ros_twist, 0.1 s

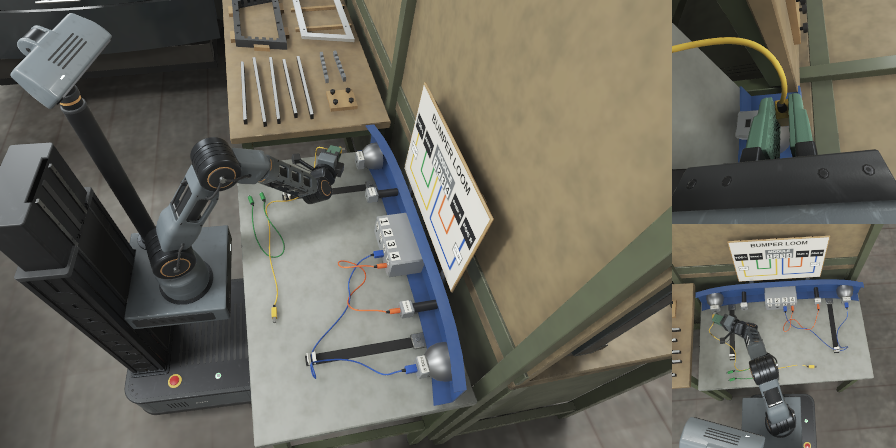R 547 315 127, 40 91 -11, 5 10 99, 13. Base. Camera 401 -647 1092, 10 57 -81, 99 -13 3

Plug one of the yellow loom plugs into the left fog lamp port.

twist: {linear: {x: 0.004, y: 0.017, z: 0.002}, angular: {x: 0.03, y: -0.05, z: 0.01}}
gripper: {position: 0.000}
cmd_vel: {linear: {x: 0.000, y: 0.000}, angular: {z: 0.00}}
